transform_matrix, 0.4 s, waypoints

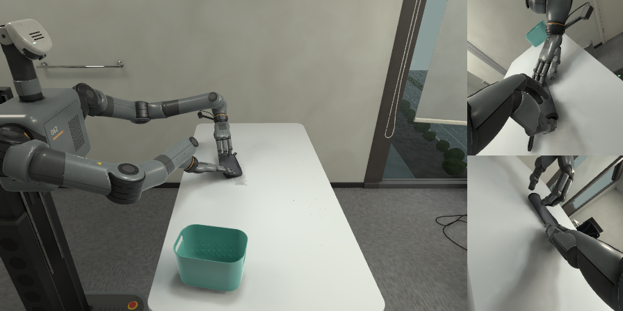R 550 187 -22, 21 -3 -98, 81 57 16, 28, tips 58 103 74, 33 142 96, 6 153 101, -22 144 97. L 584 358 40, 2 -9 -100, -22 97 -9, 45, tips 17 -16 123, 26 -78 124, 6 -77 124, -15 -77 121. Camera 658 -917 711, -1 88 -47, 100 1 -1
right matrix: -0.552 0.806 0.213 0.550 0.821 0.570 -0.031 0.187 -0.146 0.157 -0.977 -0.022; gripper: 0.028; thumb: 0.058 0.103 0.074; index: 0.033 0.142 0.096; middle: 0.006 0.153 0.101; ring: -0.022 0.144 0.097
left matrix: -0.975 -0.222 0.019 0.584 -0.223 0.971 -0.090 0.358 0.002 -0.092 -0.996 0.040; gripper: 0.045; thumb: 0.017 -0.016 0.123; index: 0.026 -0.078 0.124; middle: 0.006 -0.077 0.124; ring: -0.015 -0.077 0.121

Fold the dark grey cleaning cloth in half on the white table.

right matrix: -0.552 0.808 0.205 0.550 0.820 0.571 -0.038 0.186 -0.148 0.147 -0.978 -0.024; gripper: 0.026; index: 0.033 0.140 0.098; middle: 0.006 0.152 0.103
left matrix: -0.973 -0.231 0.016 0.586 -0.232 0.968 -0.097 0.356 0.007 -0.098 -0.995 0.013; index: 0.027 -0.078 0.124; middle: 0.006 -0.078 0.124; ring: -0.016 -0.077 0.121
